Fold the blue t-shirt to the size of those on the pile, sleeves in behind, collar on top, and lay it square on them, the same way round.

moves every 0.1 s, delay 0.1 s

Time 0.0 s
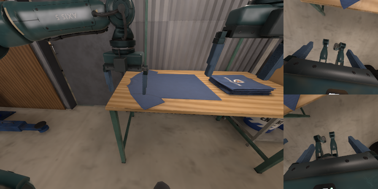C532 R555525310500600500598500483110e601487251 L485546326500600499599500483110e415502304 E510533

hold
E490501
E464502
E432504
E406505
E398506
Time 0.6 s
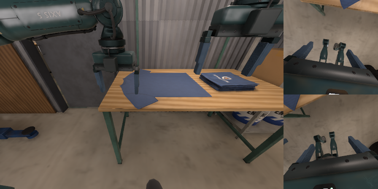C533 R542524318500600500600500499110e596486268 L470546323500600499600500499110e404502289 E501533

E413505
E444504
hold
hold
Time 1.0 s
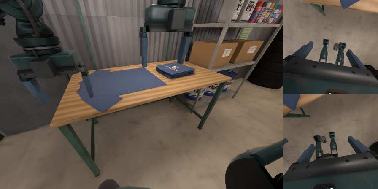C534 R510524327500600500595500532110e578486298 L441545308500600499594500533110e389502254 E481534

hold
hold
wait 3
R500496500e500496500 L500496500e500496500
R500490500e500490500 L500490500e500490500
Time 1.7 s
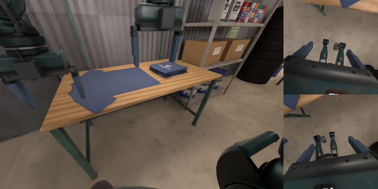C534 R508524328500600500594500534110e576486300 L439545307500600499594500535110e389501252 E480534

R500483500e500483500 L500483500e500483500
R500477500e500479500 L500477500e500479500
R500472500e499477499 L500472500e501476500
R500475500e499478500 L500475500e501477500
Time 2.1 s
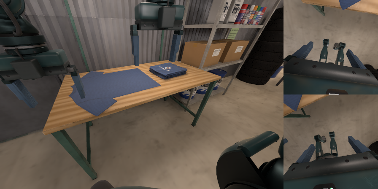C534 R508523328500600500594500534110e576485300 L439544307500600499594500535110e389500252 E480534

R500479500e500479500 L500478500e500478500
R500480500e500479500 L500480500e500479500
R500479500e500479500 L500479500e500479500
R500478500e500479500 L500479500e500479500
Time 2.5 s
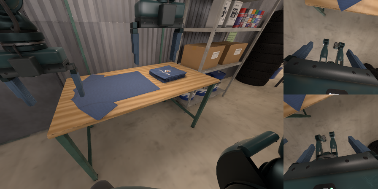C534 R508522328500600500594500534110e576485300 L439544307500600499594500535110e389500252 E480534

R500479500e500478500 L500479500e500479500
R500480500e500478500 L500480500e500479500
R500479500e500478500 L500479500e500479500
R500479500e500479500 L500479500e500479500
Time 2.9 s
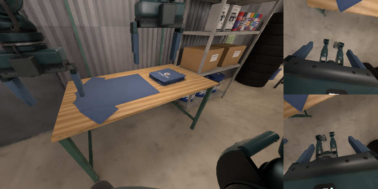C534 R508522328500600500594500534110e576484300 L439544307500600499594500535110e389500252 E480534

R500479500e500479500 L500479500e500479500
R500479500e500479500 L500479500e500479500
R500482500e501480501 L500482500e499480500
R500488500e502482501 L500488500e499483500
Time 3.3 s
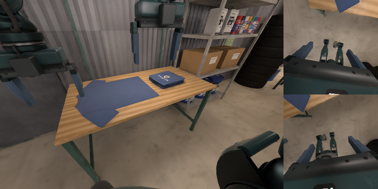C534 R508522328500600500594500534110e576485300 L439544307500600499594500535110e389500252 E480534

R500495500 L500495500
hold
hold
hold
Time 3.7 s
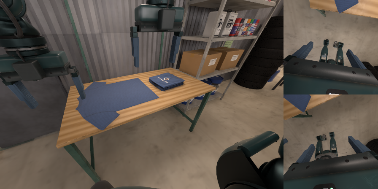C534 R508524328500600500594500534110e576486300 L439546307500600499594500535110e389502252 E480534

hold
hold
B502498501
B506493501
B510488502
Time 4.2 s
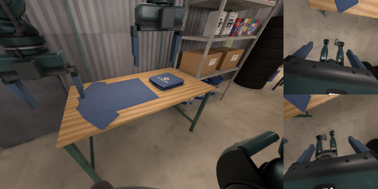C534 R508524328500600500594500534110e576486300 L439545307500600500594500535110e389501252 E480534

B514483503
B517478505
B521474506
B524471506
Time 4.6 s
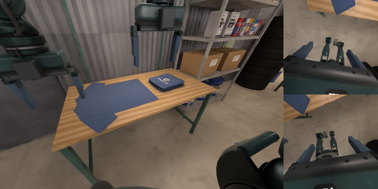C534 R508524328500600500594500534110e577486302 L439545307500600500594500535110e390501254 E480534

B527468506
B529465507
B531463508
B532462508
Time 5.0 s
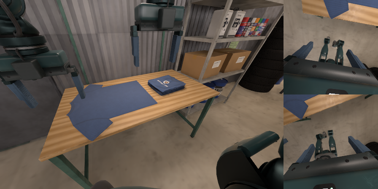C534 R508524328500600500594500534110e578486303 L439545307500600500594500535110e390501254 E480534

B532462508
B532462508
B531462508
B530464508
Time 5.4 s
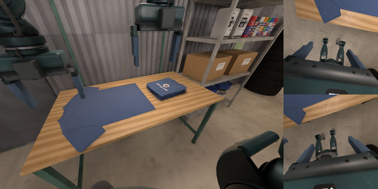C534 R508524328500600500594500534110e577486302 L439545307500600499594500535110e390501254 E480534

B528465508
B526468507
B524471506
B521476505
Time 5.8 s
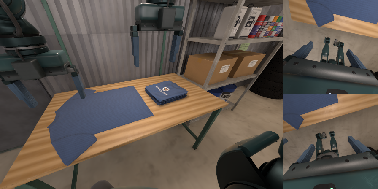C534 R508524328500600500594500534110e577486302 L439545307500600499594500535110e390501253 E480534

B517480504
B513484503
B509488502
B505493502
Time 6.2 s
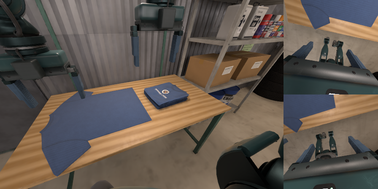C534 R508524328500600500594500534110e577486300 L439545307500600499594500535110e389501252 E480534

hold
hold
hold
hold
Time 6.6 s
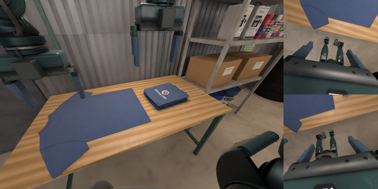C534 R508524328500600500594500534110e576486300 L439545307500600499594500535110e389501252 E480534

hold
E506503
E528512
E556524
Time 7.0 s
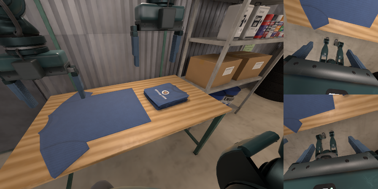C534 R509524328500600500594500533110e577486299 L440545308500600499594500534110e389501253 E481535

E576532
E574531
E551521
hold
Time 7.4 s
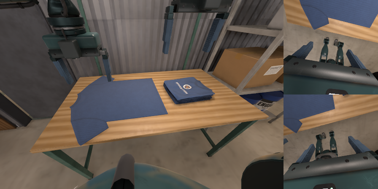C541 R536521322500600500600500506110e593483276 L464543322500600499600500506110e400499284 E497542

hold
hold
hold
hold
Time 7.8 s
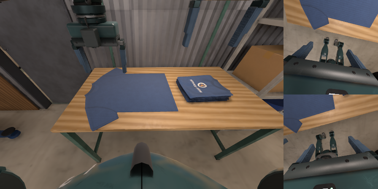C543 R541521320500600500600500500110e596483270 L469542324500600499600500500110e403499290 E500543

hold
R501507506501500500460 L495505500501500500460
R502514512502500500460 L489510501503500500460
R503520516503500500460 L484514502504500500460
R503522518504500500500 L483516501504500500467
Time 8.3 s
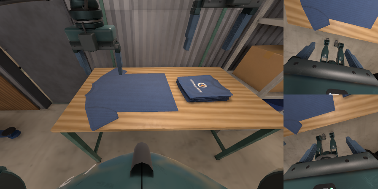C543 R542526324500600502600500500087e596485272 L465546324500600503600500500089e399501288 E500543

R504525520505500500500 L481518501504500500500
R504527521505500500500e504507506 L480520502505499500500
R504531522506500500500e504508507 L478523502505499500500
R504533523506500500500e504510508 L478525502506500500500
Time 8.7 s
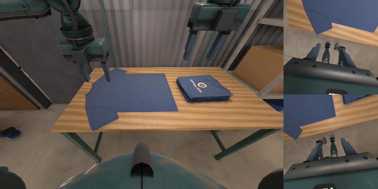C543 R543537332500600510600500500065e598488275 L457554324500600509600500501065e391506284 E500543

R504537524506499500500e505512510 L478528502507500500500
R504538524507499500500e505512510 L478530502507500500500
R505541522507500500500e505513510 L478531502507500500500
R505542521507500500500e507519512 L479533502507500501500
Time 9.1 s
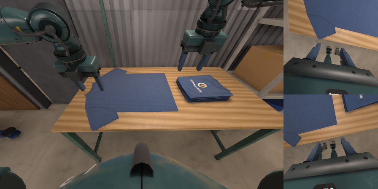C543 R545553342500598519600500501065e600493280 L448566325500598519600500501065e382514279 E500543

R504544520507500500500e509524514 L481534502507499501500
R504545518507500501500 L482535502507499500500
R504546515508500501500e510526512 L484536501507500500500
R504546513508500500500e508526512 L486538501507500500500
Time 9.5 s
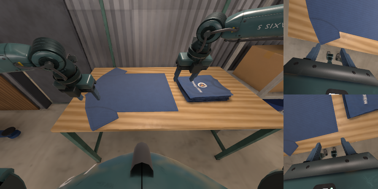C543 R547572349500596528600500501065e603503285 L440581326500596529600500501065e375522273 E500543

R503547511507500500500e508528512 L489538501507500500500
R503546509506500500500e507528511 L490537501507500500500
R503546506506500500500e505527510 L491537501506500500500
R503544506506500500500e506530508 L492537502505500500500
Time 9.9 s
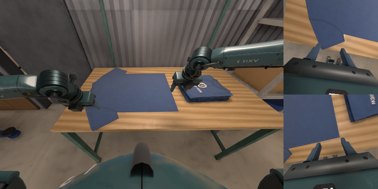C543 R548592353500593537600500501065e606515290 L436597326500592538600500501065e372530270 E500543

R503544505506500500500e504530508 L492537502505500500500
R502542505506500500500 L493535503505500501500
R502539504505500500500 L495533502505500501500
R502537503504500500500e502528505 L496532502504500500500
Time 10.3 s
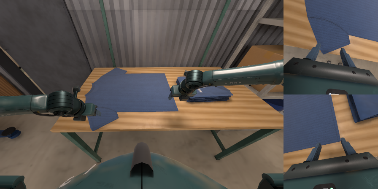C543 R549609355499590544600500502065e606526294 L434612327499590544600500501065e371536270 E500543

R502534502504500500500e502530504 L497529502504500500500
R502531502504500500500e502516502 L498526501504500500500e501515503
R501526502504500500500e499516503 L499522501503500500500
R501522500 L499519501502500500500
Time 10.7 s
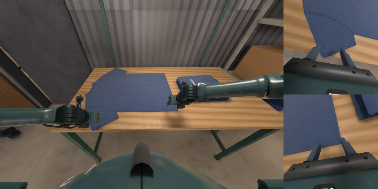C543 R549622355499587549600500502065e606535295 L433623328499587549600500501065e372541272 E500543

R501513500501500500500 L500511501
R501505500501500500500
hold
hold
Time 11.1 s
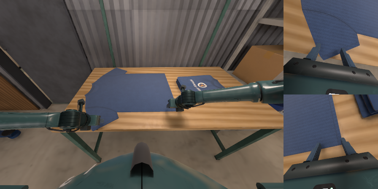C543 R550626355499587550600500502065e606538296 L433626328499587550600500501065e372543273 E500543

R499502501 L500502501
R498505501 L500505502
R497508502 L500508502
R497509502 L500509502
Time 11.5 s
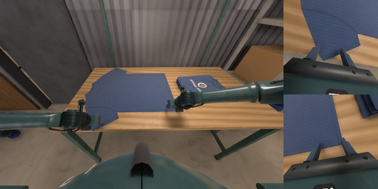C543 R549628356499587550600500502065e605539296 L432628328499587550600500501065e373543274 E500543

R497510502 L500510502
R497510501 L500510502e501511500
R497508501 L500509501
R497507501 L499507501
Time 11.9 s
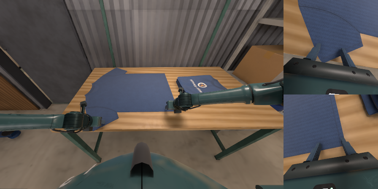C543 R548631356499587550600500502065e603542298 L432632329499587549600500501065e373547274 E500543

hold
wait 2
R500502500 L500503500
R500503500 L500505500
R500504500 L500506500
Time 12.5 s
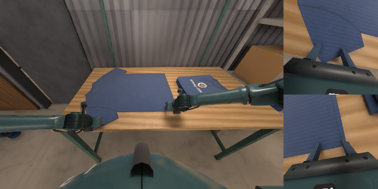C542 R547632357499586550600500502065e603543299 L433632330500587550600500501064e374547275 E500543

R500505501 L500507500
hold
hold
hold
R500503500499500500490 L500504500499499500490
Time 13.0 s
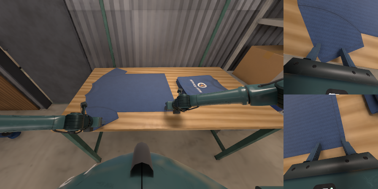C542 R547633357499586551600500502065e603543299 L433632330500586551600500501064e373547275 E500543

R500502500 L500502500
hold
hold
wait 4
R501502500500500500490 L499502500500500501490
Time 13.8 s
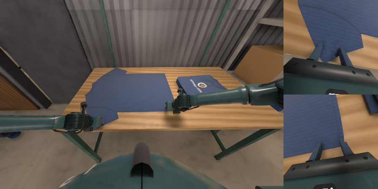C543 R547632357499587550600500502055e603543299 L433632330500586550600499502055e374547274 E500543

R501502500500500500490 L499502500500500501490
R500502500500500500490 L500502500499500500490
R500502499499500500490 L500502499499500500490
hold
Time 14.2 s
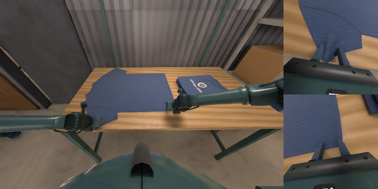C543 R547632357499586550600500502035e603543298 L433632330499586550600500502035e374547275 E500543

hold
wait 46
R500502500500500500490 L499502500499500500490
R500502500500500500490 L499502500499500500490
R500502500500500500490 L499502499500500500490
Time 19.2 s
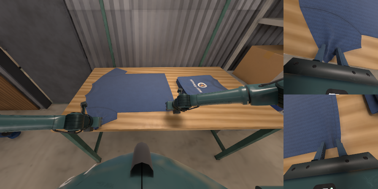C543 R547632357499586550600500502025e603543299 L433632330499587550600500502029e374547274 E500543

R501502499499500500490 L500502499500500500490
R501502499499500500490 L500502499499500500490
R501502500500500500492 L499502500499500500492
R500502500500500500495 L499502500499500501493
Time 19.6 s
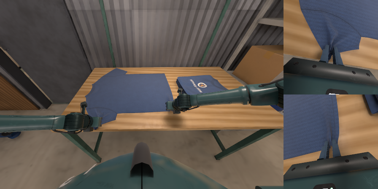C543 R547632357499587550600500502006e603543298 L433632330500587550600499502010e373547274 E500543

hold
hold
L499502499500500500500
hold
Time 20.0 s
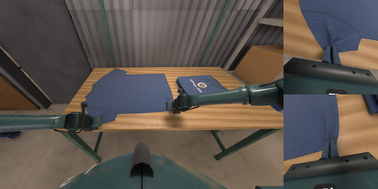C543 R547632357499586550600500502004e603543298 L433632330499587550600500501006e374547275 E500543

hold
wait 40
R501499499499500500500 L499498499498500500500
R501496499 L499494498497500500500
R500493498498500500500 L500489498497500500500
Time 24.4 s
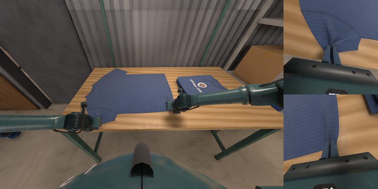C543 R547632356499587550600500502004e603542298 L433631329500587549600500501006e373546274 E500543

R500490498498500500500 L500486498497499500500
R500489498497500500500 L500484498496500500500
R500490498 L500485498496500500500
R500491499498500499500 L500487498497500500500
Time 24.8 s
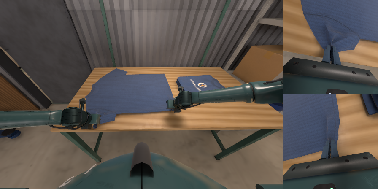C543 R547628356499588547600500502004e604539298 L433625329500589545600500501006e372543273 E500543

R500493499 L500490499498500500500
R500496500499500500500 L499494499
L499498500499500500500
L500500500
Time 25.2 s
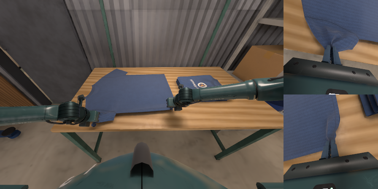C543 R547626355499589545600500502004e604538297 L433622328500590543600500501006e372542272 E500543

R500500500
hold
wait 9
R499500496 L500499496498500500500
R498500492499501500500 L501498493497500500500
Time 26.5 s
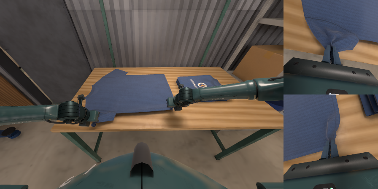C543 R547626355499589545600500502004e604538297 L433622328500591542600499501006e372542272 E500543

R497499488498501500500 L502497491496500500500
R497499486497500500500 L503497489494500500500
R496499485497500500500 L503496487493500500500
R496499483497500500500 L503495485493500500500
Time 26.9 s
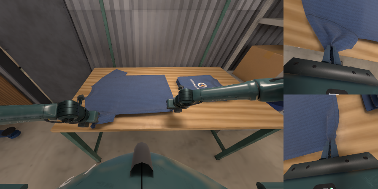C543 R546625350499590543600500502004e605537297 L433621324500594535600499502006e372541272 E500543

R496499482497500500500 L502495484492500500500
R496499481497500500500e499496500 L502496483492500500500
R496499479497500500500 L503495483491500500500
R496499478496500500500 L503495482491500500500
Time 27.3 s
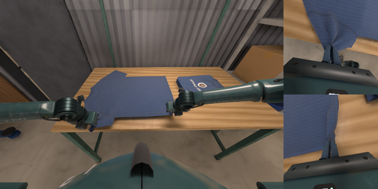C543 R544625342499592539600500501004e605536296 L434619317500597525600500502006e372540271 E500543

R497499477496500500500 L503495481490500500500
R497498478496500499500 L502495480490500500500
R497498477496500500500 L501494481490500500500
R498498477496500500500 L501494481490500500500
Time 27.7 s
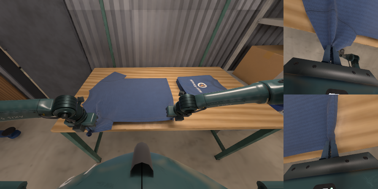C543 R543624333500594534600500502004e606536295 L435617309500599511600500502006e371539271 E500543

R499498477496500500500 L502494481490500500500
R499499478496500500500 L501494481490500500500
R499499479496500500500 L501495482491500500500
R499498480496500500500 L501495483492500500500
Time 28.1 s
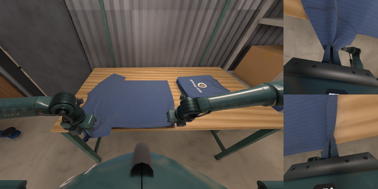C543 R542624324499596529600500501004e608536294 L436614302500600497600500502006e371538270 E500543

R500498481496500500500 L501495484492500500500
R500498483497500500500 L500495485492500500500
R500498484497500500500 L500496487493500500500
R501498485497500500500e501496498 L500496488494500500500
